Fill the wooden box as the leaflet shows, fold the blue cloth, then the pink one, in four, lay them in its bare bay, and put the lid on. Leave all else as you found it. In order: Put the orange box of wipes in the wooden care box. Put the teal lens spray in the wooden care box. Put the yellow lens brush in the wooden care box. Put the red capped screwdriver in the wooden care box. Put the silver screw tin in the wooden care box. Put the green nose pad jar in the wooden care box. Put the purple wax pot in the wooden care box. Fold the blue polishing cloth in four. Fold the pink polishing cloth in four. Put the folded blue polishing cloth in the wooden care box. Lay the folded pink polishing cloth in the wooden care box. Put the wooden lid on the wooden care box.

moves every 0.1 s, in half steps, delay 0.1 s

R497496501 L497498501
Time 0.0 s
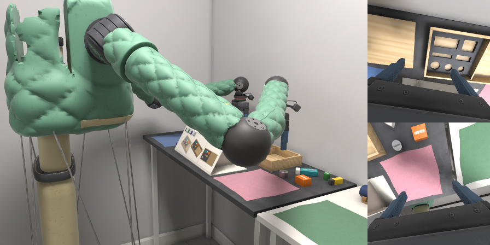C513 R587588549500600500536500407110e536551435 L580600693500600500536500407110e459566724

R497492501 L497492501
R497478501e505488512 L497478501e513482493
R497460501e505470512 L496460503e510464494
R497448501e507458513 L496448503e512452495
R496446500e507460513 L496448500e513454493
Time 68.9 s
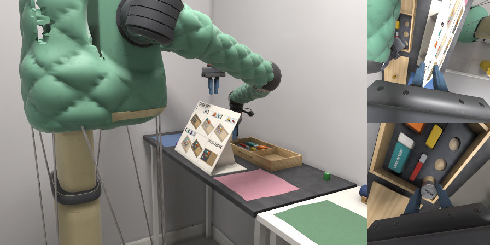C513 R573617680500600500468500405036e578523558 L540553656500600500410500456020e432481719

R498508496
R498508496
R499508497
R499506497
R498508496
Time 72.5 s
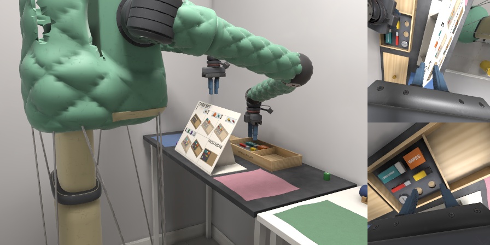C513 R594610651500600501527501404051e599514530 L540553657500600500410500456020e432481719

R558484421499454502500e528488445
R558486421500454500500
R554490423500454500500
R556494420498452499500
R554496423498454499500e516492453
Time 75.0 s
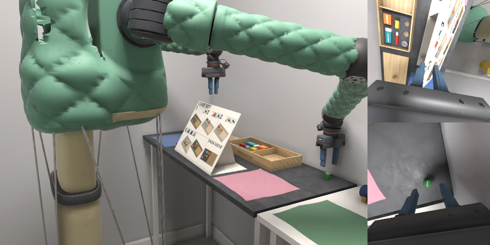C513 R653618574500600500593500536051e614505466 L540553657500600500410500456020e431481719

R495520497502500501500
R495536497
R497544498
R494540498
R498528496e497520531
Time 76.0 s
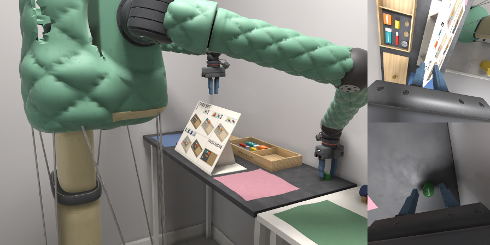C513 R653629574500600501593500536051e612512469 L540553656500600500410500456020e431481719

R498498499500500500460
hold
R499496497500500500470
hold
hold
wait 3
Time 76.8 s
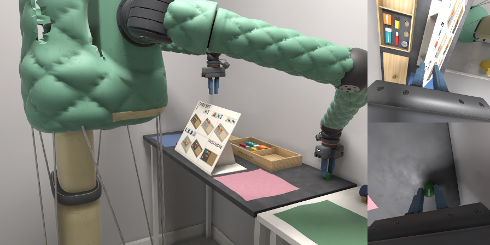C513 R653629574499600500593500536024e612512469 L540553656500600500410500456020e431481719

R498486499
R496470500500498500500
R490448508500496500500
R480432520500492500500
R461432542500486500500e507474533
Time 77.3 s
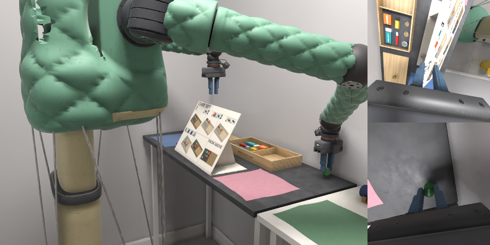C513 R650620576500600500592500539024e614507468 L540553656500600500410500456020e431481719

R444444562500480500500e505482551
R434454574500476500500e503492566
R432462577500474500500e501494569
R432466577500474500500e497500574
R429470578499474502500e495502575
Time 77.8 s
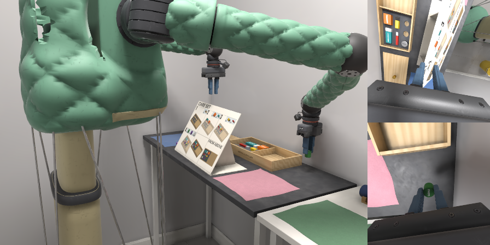C513 R634608596500600500582500558024e615502480 L540553657500600500410500456020e431481719

R429474578502474501500e493504578
R427480581502474501500e489506583
R427484581500474500500e485508590
R427490581500474500500e481514592
R427496581500474500500e477518592
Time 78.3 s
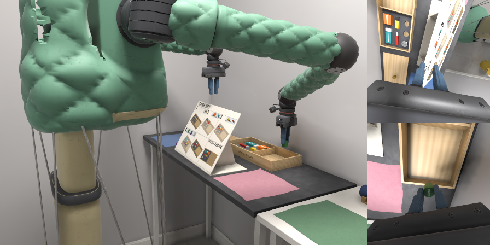C513 R615604618499600500566501576024e613501499 L540553656500600500410500456020e431481719

R427502581502472501500e473524594
R429506581503474499500e470522592
R427510581503474499500e464524601
R427514581501474498500
R430518576500476500500
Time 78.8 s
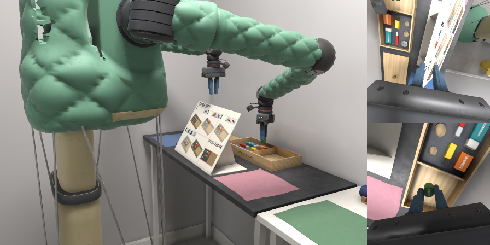C513 R596607640499600500545500589024e605505521 L540553657500600500410500456020e432481719

R437522569500478500500
R451524554503482499500e458530573
R468524532503488499500
R485520512
R496512500
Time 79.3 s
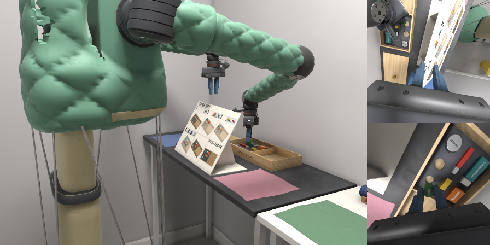C513 R585614653499600500533500595024e598510535 L540553657500600500410500456020e432481719

hold
hold
hold
hold
hold
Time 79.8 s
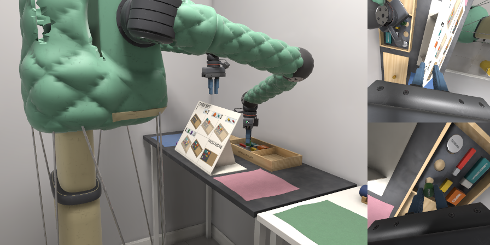C513 R585614653499600500533500595024e598511535 L540553656500600500410500456020e432481719

R499500497
R501504498498498499500
R501508498
R499508497
R499508497
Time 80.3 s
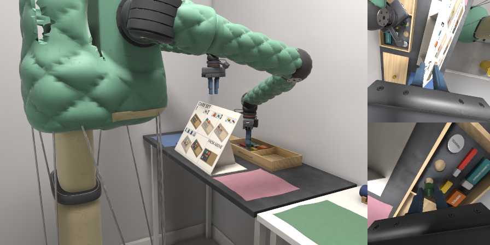C513 R585616653499600499532501595024e597512536 L540553657500600500410500456020e432481719

R499508497
R499508497
R499508497
R498508496
R498510496
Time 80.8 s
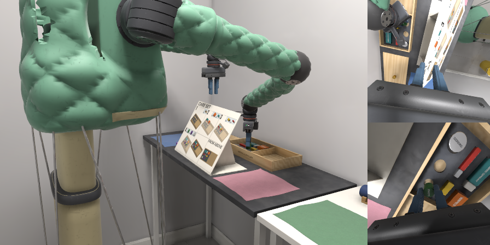C513 R585620653499600499532501595024e596514536 L540553657500600500410500456020e432481719

R499508497
R499508497
R499508497
R499508497
R499506497
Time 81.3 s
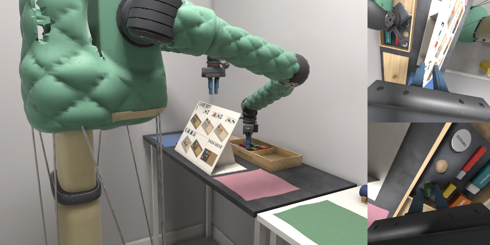C513 R586623653499600499532501595024e595516537 L540553657500600500410500456020e432481719

R497508498
R497508498
R499508497
R499508497
R499508497
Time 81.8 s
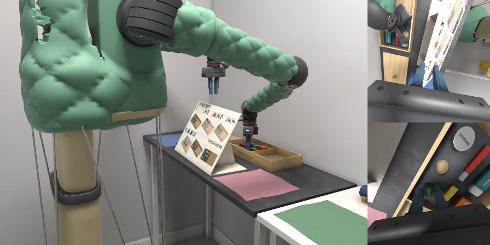C513 R585626653499600500532501595024e594518537 L540553657500600500410500456020e432481719

R499506497
hold
hold
R497496498500500500510
R497496498500500500507
R499496497
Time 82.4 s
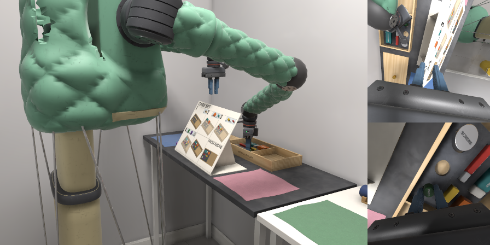C513 R585627653499600499532501595032e594519537 L540553656500600500410500456020e432481719

hold
R499496497
hold
hold
R499484497e492496516 L496504488
R499468497500502500500 L492512476
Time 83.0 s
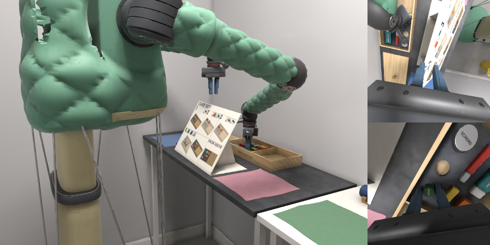C513 R585626653499600499532501595031e594518537 L540553656500600500410500456020e432481719

R499442497500504500500 L486526455
R498422496500510500500 L483540437
R499402497500520500500e513456501 L479550422e543522496
R500394496500528500500e514450500 L475558413
R499394497500534500500e512452500 L474558410
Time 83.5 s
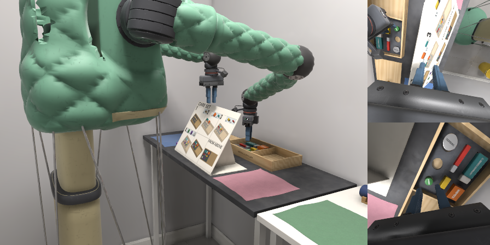C513 R586605653500600500545500589031e600506534 L535565639500600500410500456020e441486718

R499400497500536500500e508458503 L474558410
R499402497500538500500e507460500 L472560411
R499402497500538500500e505462503 L473560412
R498400496499538502500e504462505 L476556418
R499402497499538502500e503458502 L480546430
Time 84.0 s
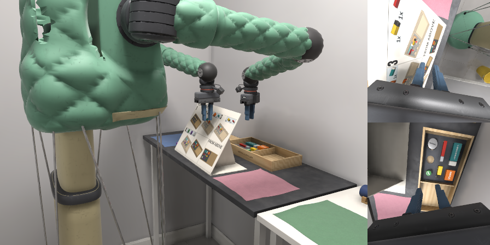C513 R586580653500600500572500569031e604492531 L529581617500600501410500456020e456497715

R499402497500538500500 L484532447
R499404497500536500500 L488516466
R498408496500534500500 L495506482
R499422497500530500500e497468508 L497500493
R498444499500522500500
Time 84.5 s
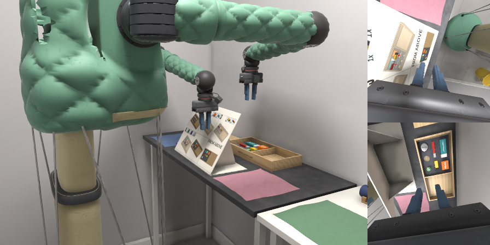C513 R586556653500600500591500542031e606479529 L527586610500600500410500456020e462502712

R499462497500514500500
R498484496
hold
hold
hold
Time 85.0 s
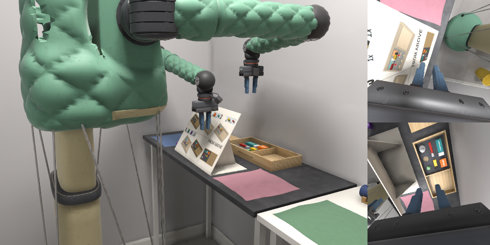C513 R586552653500600500593500536031e606477529 L527586610500600500410500456020e462502712

hold
B498500508
B495501522
R494496498500500500500 B491502537
B487502551
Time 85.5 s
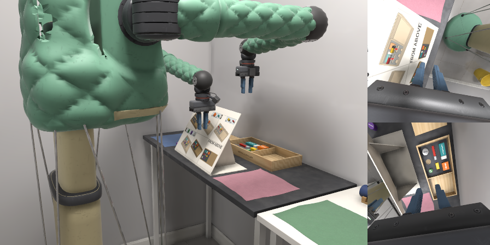C513 R576552661499600500591500542031e603477539 L520587614500600500413500451020e448502713

B485502561
B483503568
B482503572
B483503570
B484503566
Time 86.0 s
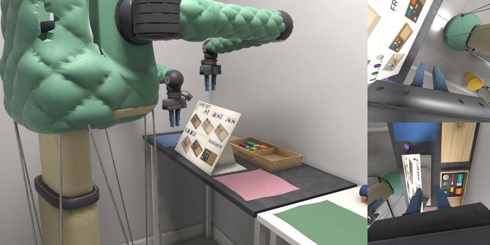C513 R528552687500600500578500563031e586477574 L485586628500600500428500431020e393502706

B486503556
B489502544
B493502528
B497501513
hold
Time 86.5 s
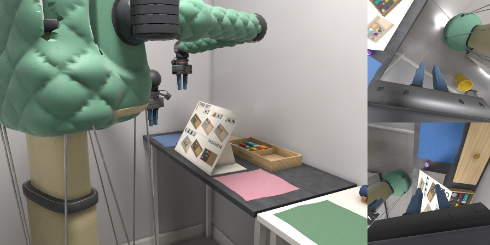C513 R500552696500600500568500573031e572477592 L466586632500600500438500422020e365502697

hold
hold
hold
hold
hold
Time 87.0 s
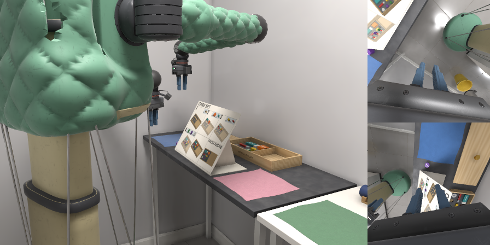C513 R501552696500600500568500573031e572477592 L466586632500600500438500422020e363502696

hold
R502498496
hold
hold
R500506496500502500526
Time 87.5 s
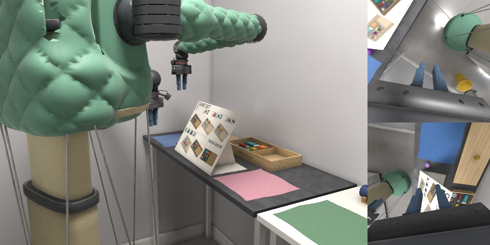C513 R501552696500600500569500573031e572477592 L466586632500600500437500422020e364502697

R496520498500504500500
R494542499500508500500
R496560500500514500500
R496582500500518500500e478552514
R496596500502520499500e473556517 L501498497
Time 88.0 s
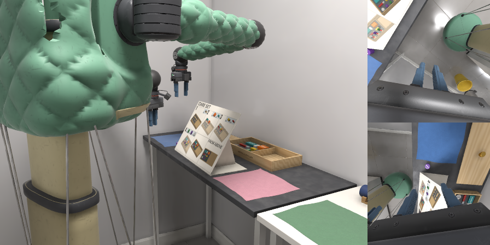C513 R500566697499600500575501566057e570485594 L466586632500600500438500422020e364502697

R494600501502520499500
R494602501500520500500
R491602501500520500500e461572517
R494602501502520499500e460568515
R494602501502522499500e457570515
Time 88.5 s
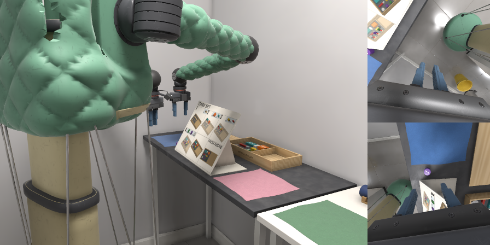C513 R498594698500600500586500551057e564500596 L466586632500600500437500422020e364502697

R494600501500522500500e455574511
R494590501500518500500e455566511
R496574500503514501500e461556510
R496548500503510501500
R499530498500508500500
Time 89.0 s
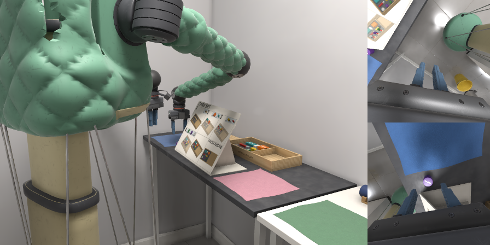C513 R497616700500600500593500537057e557514597 L466586632500600500437500422020e364502697

R501510497
hold
hold
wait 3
R497496499
hold
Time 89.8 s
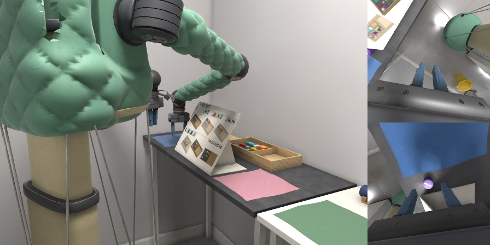C513 R497618700500600500594500535057e556515597 L466586632500600500438500422020e364502697

hold
hold
R500508493502500499500
R500520493
R499538491
